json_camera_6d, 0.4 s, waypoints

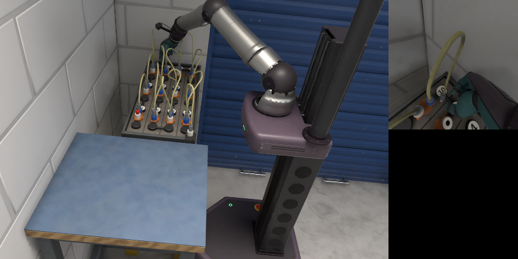R -166 -353 1656, -29 89 35, -35 -43 83, 11, tips 15 29 124, 15 65 125, 6 44 74, -10 40 66, -21 39 59. Base. Camera 792, 9 -79 -61
{"arm": {"position": [-0.166, -0.353, 1.656], "rotation": [-0.891, -0.117, -0.438, -0.351, -0.434, 0.830], "gripper": 0.011, "thumb": [0.015, 0.029, 0.124], "index": [0.015, 0.065, 0.125], "middle": [0.006, 0.044, 0.074], "ring": [-0.010, 0.040, 0.066], "little": [-0.021, 0.039, 0.059]}, "base": [0.000, 0.000, 0.000]}

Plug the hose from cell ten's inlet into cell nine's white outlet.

{"arm": {"position": [-0.188, -0.343, 1.655], "rotation": [-0.941, -0.093, -0.326, -0.281, -0.321, 0.904], "gripper": 0.011, "thumb": [0.015, 0.028, 0.124], "index": [0.015, 0.065, 0.125], "middle": [0.006, 0.044, 0.074], "ring": [-0.010, 0.039, 0.066], "little": [-0.021, 0.039, 0.059]}, "base": [0.000, 0.000, 0.000]}
